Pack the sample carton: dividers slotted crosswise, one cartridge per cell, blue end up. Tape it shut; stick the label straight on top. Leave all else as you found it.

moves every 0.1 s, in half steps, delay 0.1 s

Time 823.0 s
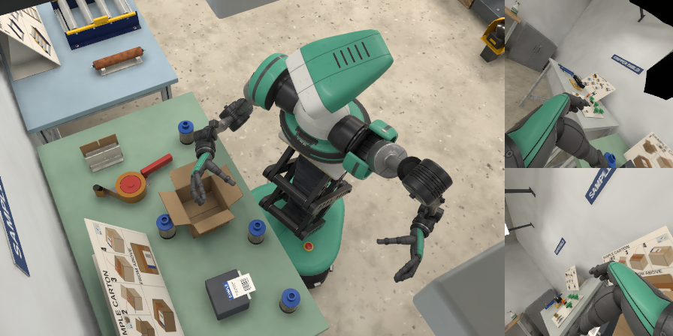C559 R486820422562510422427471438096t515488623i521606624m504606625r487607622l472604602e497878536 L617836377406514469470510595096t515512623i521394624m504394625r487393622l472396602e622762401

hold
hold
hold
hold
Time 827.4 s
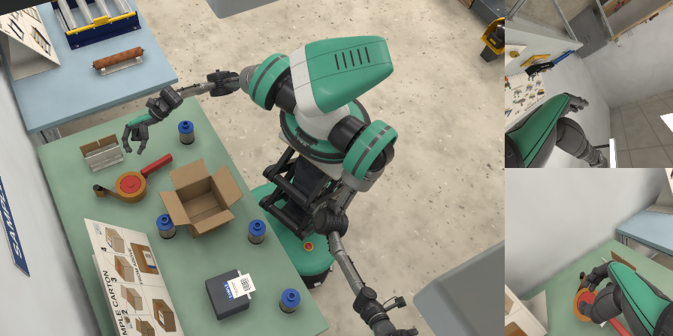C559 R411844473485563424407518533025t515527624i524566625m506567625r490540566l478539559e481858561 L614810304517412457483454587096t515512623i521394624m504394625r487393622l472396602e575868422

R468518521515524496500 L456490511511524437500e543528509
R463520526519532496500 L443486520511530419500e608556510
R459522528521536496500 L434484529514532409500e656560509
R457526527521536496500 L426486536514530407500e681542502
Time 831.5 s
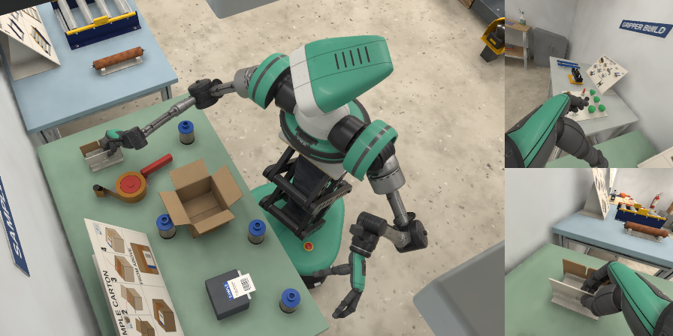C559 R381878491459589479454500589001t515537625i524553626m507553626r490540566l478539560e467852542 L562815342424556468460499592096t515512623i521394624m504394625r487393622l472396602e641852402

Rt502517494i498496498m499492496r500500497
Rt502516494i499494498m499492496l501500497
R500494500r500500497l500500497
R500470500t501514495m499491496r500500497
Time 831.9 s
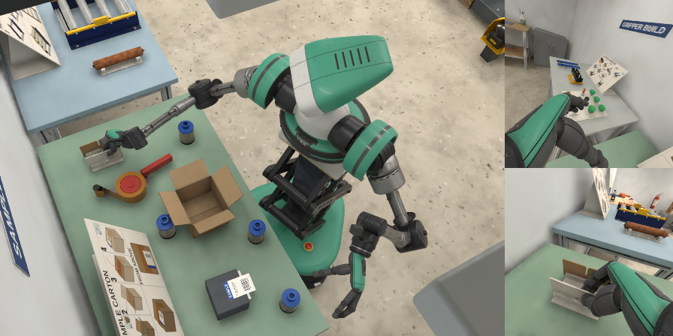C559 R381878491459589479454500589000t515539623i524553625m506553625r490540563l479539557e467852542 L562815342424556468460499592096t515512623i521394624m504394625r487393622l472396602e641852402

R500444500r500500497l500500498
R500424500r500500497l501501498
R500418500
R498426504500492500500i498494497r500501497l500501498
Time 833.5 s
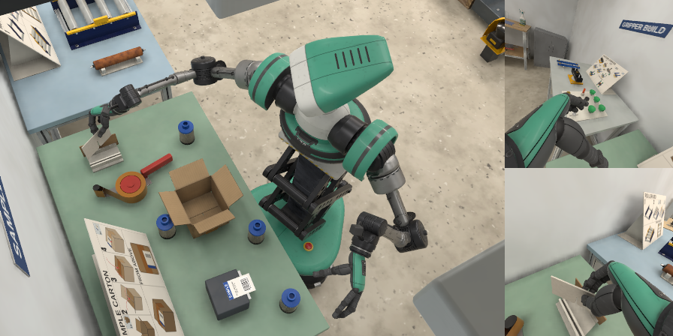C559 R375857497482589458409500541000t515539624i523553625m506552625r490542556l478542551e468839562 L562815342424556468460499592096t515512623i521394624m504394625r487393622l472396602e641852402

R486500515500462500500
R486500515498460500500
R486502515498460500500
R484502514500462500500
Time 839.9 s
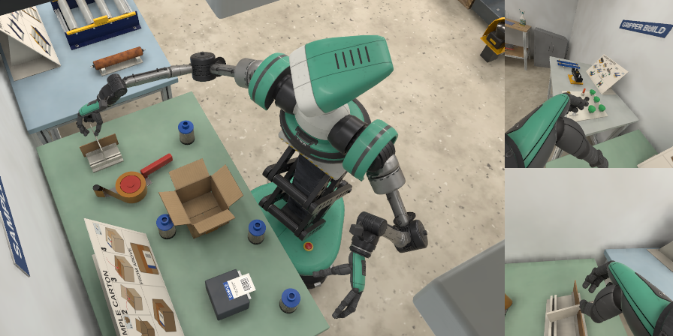C559 R366865503492591460401498515020t515529624i524565625m506564625r490540566l479539559e467837561 L562815342424556468460499592096t515512623i521394624m504394625r487393622l472396602e641852402

R499500492505540494500
R499500492507540495500
R499500494507540495500
R499500492506538497500
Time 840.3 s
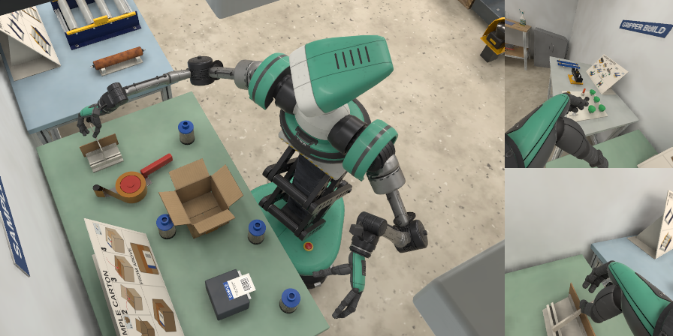C559 R365865502486593465408500539020t515529624i524565625m506564625r490540566l479539559e465838557 L562815342424556468460499592096t515512623i521394624m504394625r487393622l472396602e641852402

R497500494506538497500
R499500492507538495500
R499498492505540494500
R499500492506540497500
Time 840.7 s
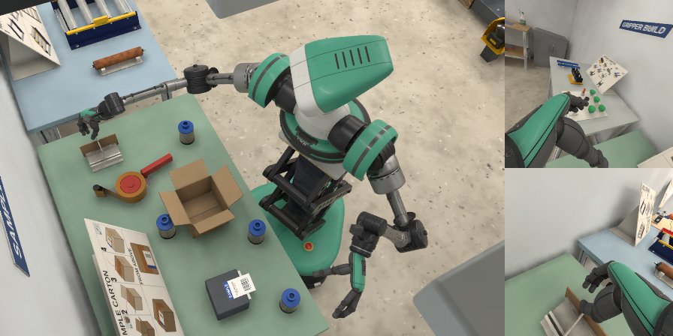C559 R364865501480595474424502565020t515529624i524565625m506564625r490540566l479539559e461839545 L562815342424556468460499592096t515512623i521394624m504394625r487393622l472396602e641852402

R497500492506540497500
R497500492507538495500
R497498492507538495500
R499500492506536497500
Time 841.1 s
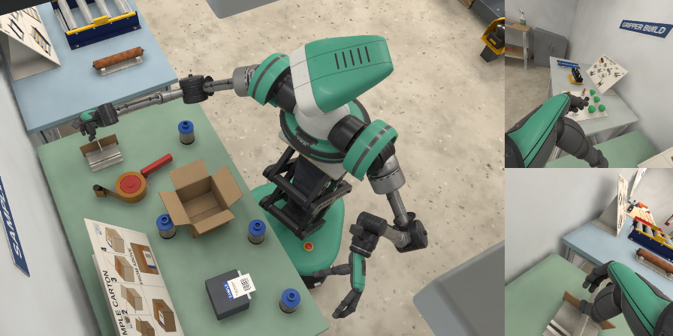C559 R364865499478596483442501581020t515529624i524565625m506564625r490540566l479539559e459839536 L562815342424556468460499592096t515512623i521394624m504394625r487393622l472396602e641852402

R501500494504524498500
hold
hold
hold
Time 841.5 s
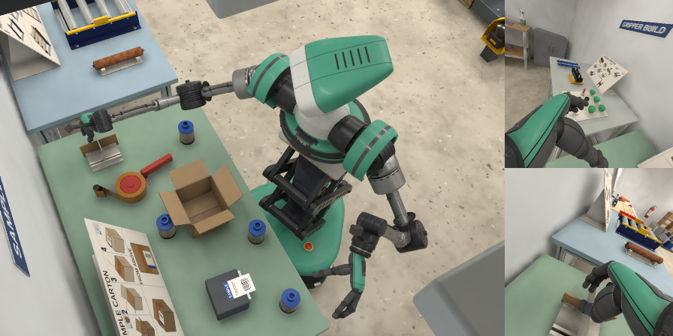C559 R364865499477597488454500589020t515529624i524565625m506564625r490540566l479539559e458836527 L562815342424556468460499592096t515512623i521394624m504394625r487393622l472396602e641852402

R498518500t501499500i500501500
R496538498t501504499i499499500m500498499
R498550496500498500500t500501500i500499500m501498500
R498546498t500501500i499500500m500499500
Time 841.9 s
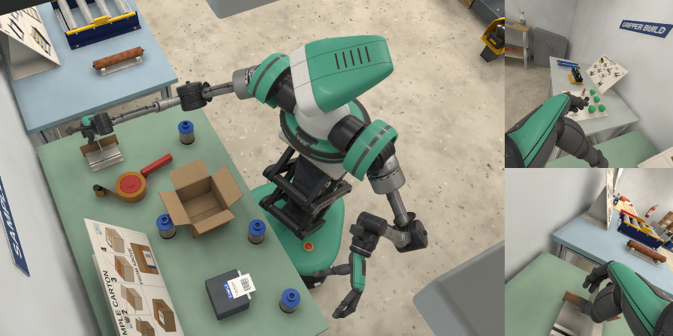C559 R363871498477597488453500588017t515531623i523564625m506563625r490540566l479539559e459838526 L562815342424556468460499592096t515512623i521394624m504394625r487393622l472396602e641852402

R500544500t501507499i500497499m500497499r500500498l500500498
R500538500t500499501i500500501m500500501r500500501l500500501
R502526500t500500501i500501500m500499500r500500501l500500501
R500510500t500505499i500497500m500496499r500500499l500500499
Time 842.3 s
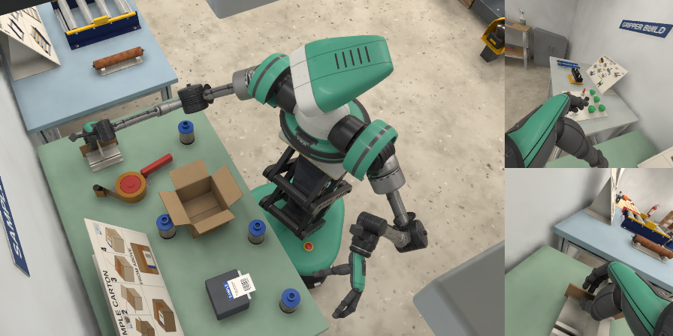C559 R363879498477597488453500588016t515532624i523564625m506562625r490540566l479539560e460841526 L562815342424556468460499592096t515512623i521394624m504394625r487393622l472396602e641852402

Rt500501500i500499500m500499500r499500500l501500500
Rt500498501m500502501r500500501
Rr500500501l500500501
hold
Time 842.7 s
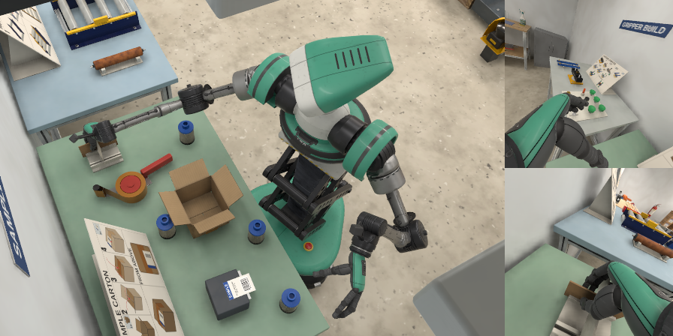C559 R363879498477597488453500588014t515533624i523562625m506562625r490540566l479539559e460841526 L562815342424556468460499592096t515512623i521394624m504394625r487393622l472396602e641852402

Rt500499500
R500498500
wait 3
Rt500506500i500496500m500495500
hold
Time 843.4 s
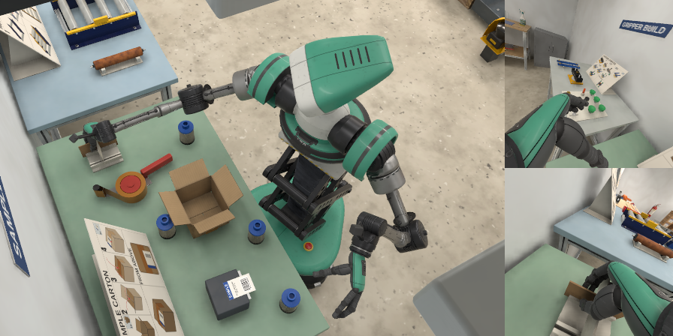C559 R363879498477597488453500588016t515531625i523563625m506562625r490540566l478539560e460841526 L562815342424556468460499592096t515512623i521394624m504394625r487393622l472396602e641852402

R500498500t500506500i500495500m500494500
Rt500505500i500495500m500494500
Rt500505500i500495500m500494500
Rt500505500i500495500m500495500
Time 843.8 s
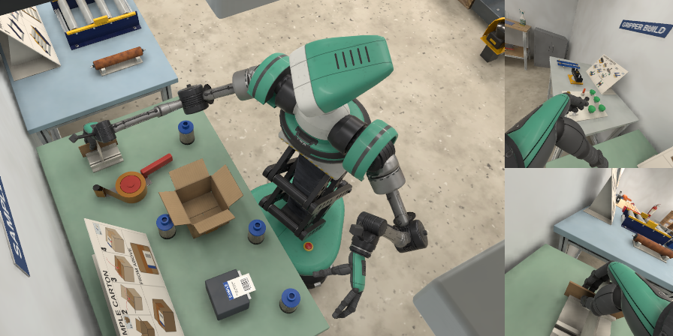C559 R363879498477597488453500588002t515538625i524556625m506555626r490540566l478539560e460841526 L562815342424556468460499592096t515512623i521394624m504394625r487393622l472396602e641852402

R502488500t500500499i500495500m500499499
R500468500t500510497i499497499m500495497r500500499l500500499
R500448500t501519493i498495497m499492495r500500497l501500497e491480507
R500436500t502525490i498492496m499489495
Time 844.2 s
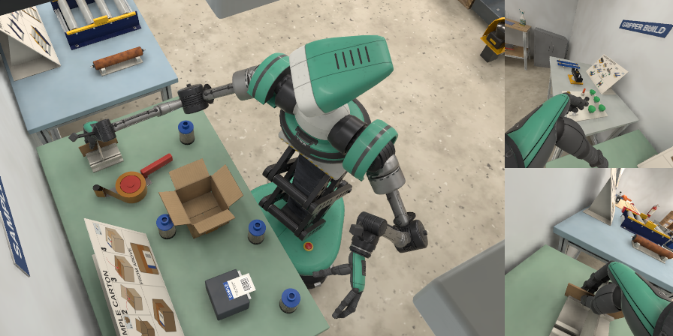C559 R363877498477597488453500588000t515538625i524553626m506553626r490540566l478539559e459840526 L562815342424556468460499592096t515512623i521394624m504394625r487393622l472396602e641852402

R502430498m499489494r500500497l501501497
R506420497500498500500i498489495r500500497
R517416488500494500500t502521491m499488494r500500497l500500498
R537416478500488498500r500500497l500500498
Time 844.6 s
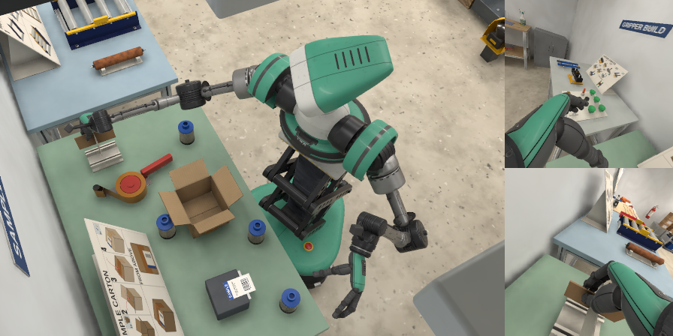C559 R364860498477596488452500588000t515541625i524554625m507553626r490540561l479540556e457834527 L562815342424556468460499592096t515512623i521394624m504394625r487393622l472396602e641852402

R554424466500480498500
R569432457500476500500t502522491i498490496r500501497l500501498
R580444451500474500500e503506527
R586456447500474498500e504506521
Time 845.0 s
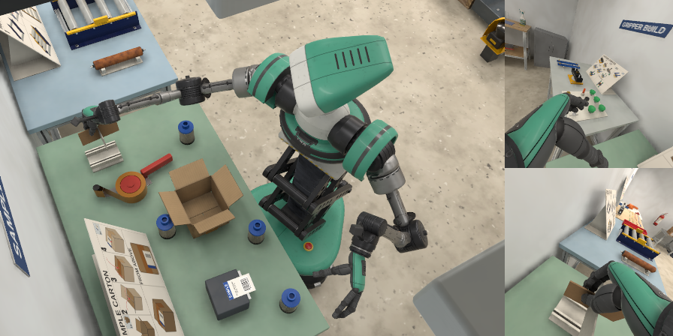C559 R376845490478596485441499581000t516541625i524554625m507553626r490540558l479541553e458835532 L562815342424556468460499592096t515512623i521394624m504394625r487393622l472396602e641852402

R589468443500474498500r500501499l500501498e505508513
R591476440500474498500e498490522
R593480440500474498500e492460537
R595486442500474498500r499501499e490446539
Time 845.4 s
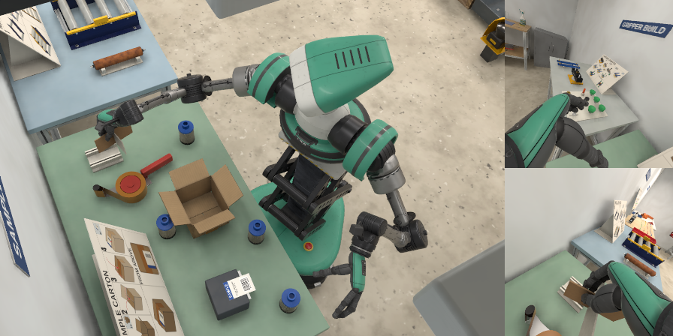C559 R394839479481596482427498569000t516541625i524554625m507553626r490542557l478542551e457833537 L562815342424556468460499592096t515512623i521394624m504394625r487393622l472396602e641852402

R597488442498472496500e491446527 L502498500
R597494440498472496500e492454513
R597492438498474496500e492458499
R597490438500474498500e491460487
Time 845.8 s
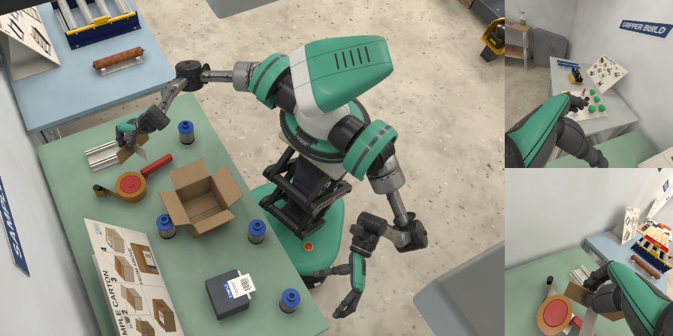C559 R411837468484597479417499556000t516541625i524554625m507553626r490542556l478542551e456825541 L562815342424556468460499592096t515512623i521394624m504394625r487393622l472396602e641852402

R597492438500472498500e492466479
R597492438500472498500e493468473 L500498500
R598492436498474498500e494470465
R597494438498474498500e495474455
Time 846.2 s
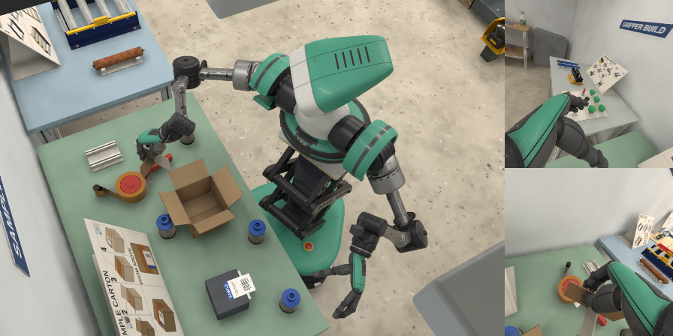C559 R433835454489597477408498538000t516541625i524554625m507553626r490542556l478542551e454816535 L562815342424556468460499592096t515512623i521394624m504394625r487393622l472396602e641852402

R595498438500474498500e495478451
R593506440500472498500e497474453
R591514442500472498500e499464456
R589524445500474498500e500460460
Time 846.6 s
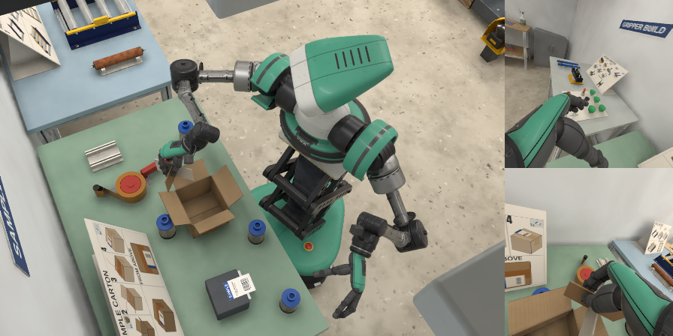C559 R450835443493597476403499523000t516541625i524554625m507553626r490542556l478542551e454813528 L562815342424556468460499592096t515512623i521394624m504394625r487393622l472396602e641852402

R584538447500474498500e505462454
R582552449498474498500e505484456
R563550461498480498500t503522491r500501500
R532528481
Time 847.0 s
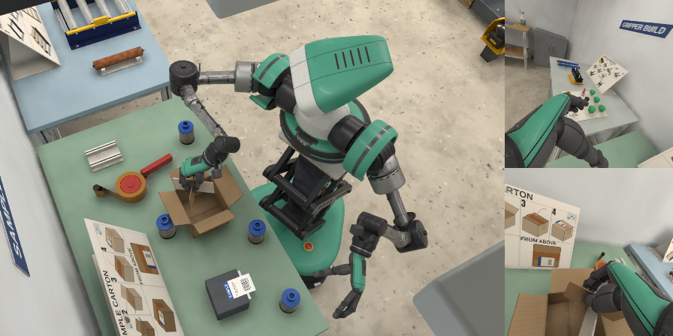C559 R467842432498597475400499505000t516541625i524554625m507553626r490542556l478542551e454806518 L562815342424556468460499592096t515512623i521394624m504394625r487393622l472396602e641852402

R509506495500496500500
hold
hold
R502520504499496506500
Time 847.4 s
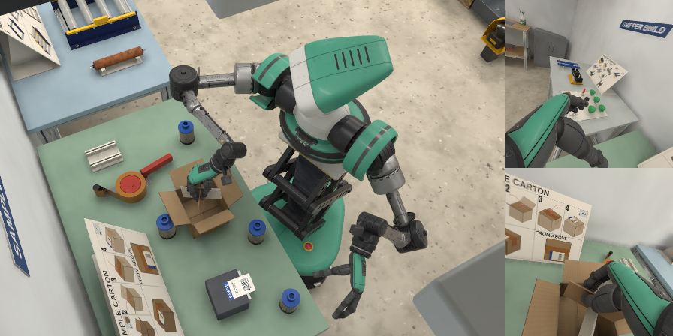C559 R472846430499597475400499500000t516541625i524554625m507553626r490543556l478542551e455807515 L562815342424556468460499592096t515512623i521394624m504394625r487393622l472396602e641852402

R502542504501492510500
R502564504501492508500
R502570502502496504500
R500576502e500526500
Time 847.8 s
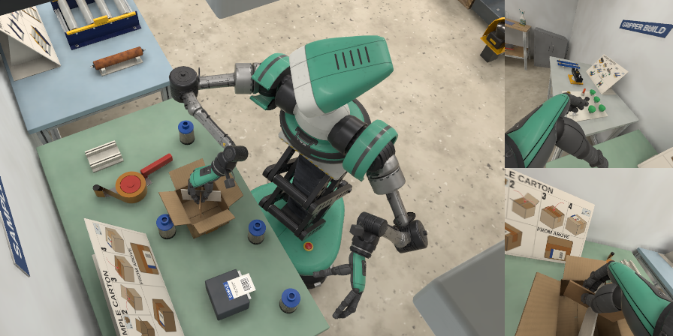C559 R472853430496597475400495496000t516541625i524554625m507553626r490543556l478542551e454810516 L562815342424556468460499592096t515512623i521394624m504394625r487393622l472396602e641852402

R500574500e500524500
R500574502e502526498
R502570502e502528498
R502558502e502524498
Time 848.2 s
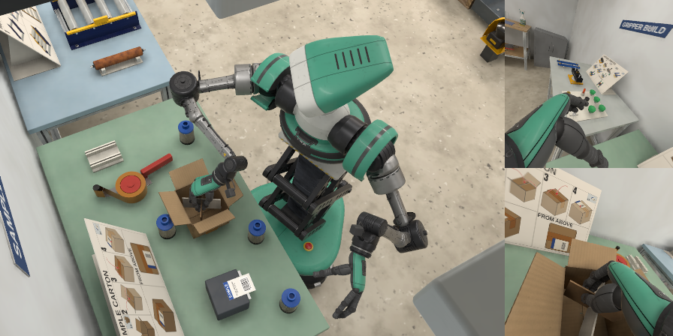C559 R472868430495597476400494495000t516541625i524554625m507553626r490543556l478542551e455816516 L562815342424556468460499592096t515512623i521394624m504394625r487393622l472396602e641852402

R502544502500498500500e502518500
R502530500500490500500
R502516500498482500500
R504508502498470500500
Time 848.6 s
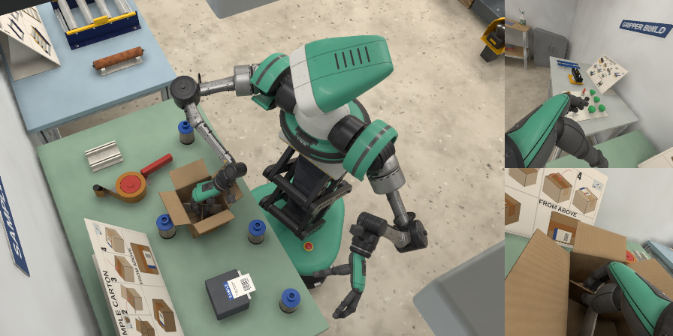C559 R472879430496597475401494491000t516541625i524554625m507553626r490543556l478542551e455820517 L562815342424556468460499592096t515512623i521394624m504394625r487393622l472396602e641852402

R506502503500464500500
R508500505500460500500
R508500503500460500500
R508500503500460500500e497488544
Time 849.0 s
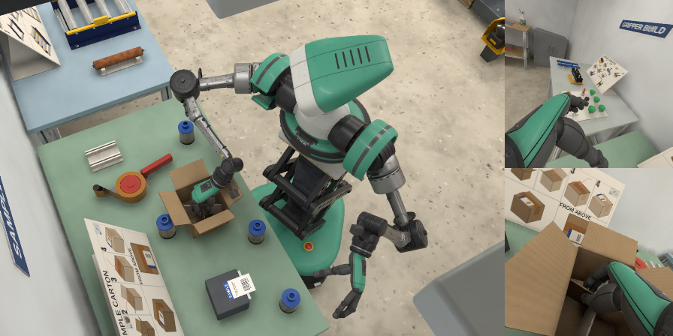C559 R473879431501597475405494470000t517541625i524554625m507553626r490543556l478542551e454819523 L562815342424556468460499592096t515512623i521394624m504394625r487393622l472396602e641852402

R508500503500460498500e499488542
R506500505500460498500e499488548
R505500507498462500500
R502500504498480500500
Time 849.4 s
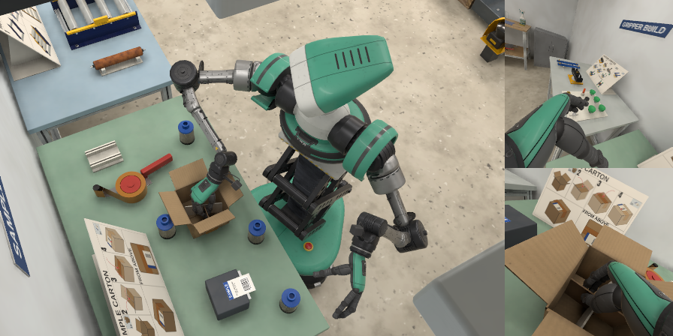C559 R475879431509597477419494442000t517541625i524555625m507552626r490543556l478542551e454817534 L562815342424556468460499592096t515512623i521394624m504394625r487393622l472396602e641852402

R500500500500502500500
R496502496500522500500
R496502496500532500500
R496502498500524500500
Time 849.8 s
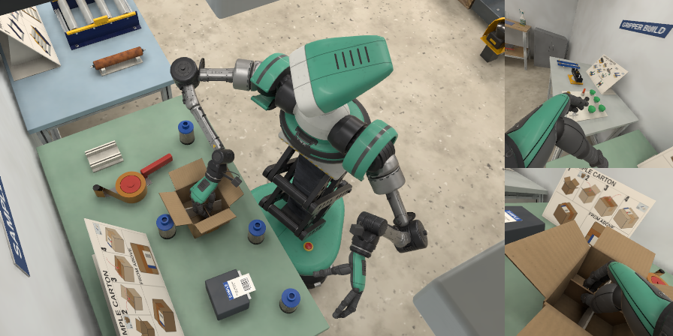C559 R475879432509597476419493442000t517541625i524554625m507552626r490543556l478542551e454817533 L562815342424556468460499592096t515512623i521394624m504394625r487393622l472396602e641852402

hold
hold
hold
Rt501512496i498495498m499494497
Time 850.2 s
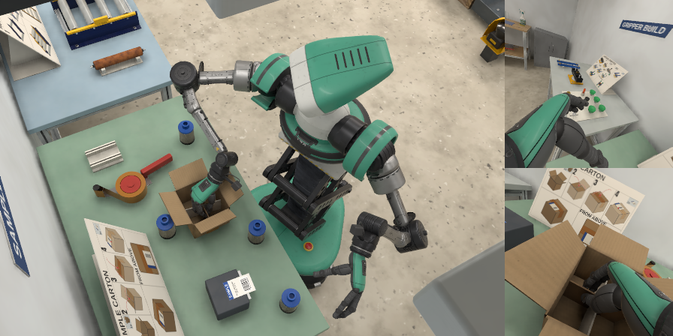C559 R474879431507597475413493451000t516540625i524554625m507553626r490543556l478542551e454818530 L562815342424556468460499592096t515512623i521394624m504394625r487393622l472396602e641852402

Rt499500500i500499500m500499500
Rt500499500i500501500m500501500
Rt500499500i500502500m500502500
Rt500499500i500503500m500502500
R500500500t500498500i500503500m500503500
Rt500492499i500508500m500508499r500498503l500499503
Rt499491499i500508500m499509499r500497504
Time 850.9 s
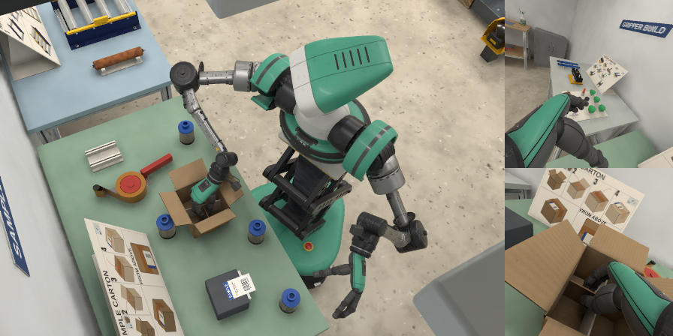C559 R474879431507597476413494451004t516538625i524557625m507556626r490543556l478542551e454818530 L562815342424556468460499592096t515512623i521394624m504394625r487393622l472396602e641852402

Ri500505500r500498506l501498506
Rt499497500
Rr500500504l500500503
Rl500500502
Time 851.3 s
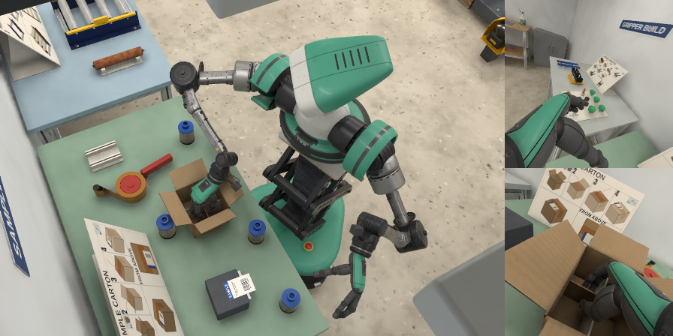C559 R474879431506597476413494451020t515529624i524564625m506565625r490540563l479539557e454818530 L562815342424556468460499592096t515512623i521394624m504394625r487393622l472396602e641852402

Rr500500502l500500502
Rr500500502
R500488500
R500466500e500482500
R500436500e500470504
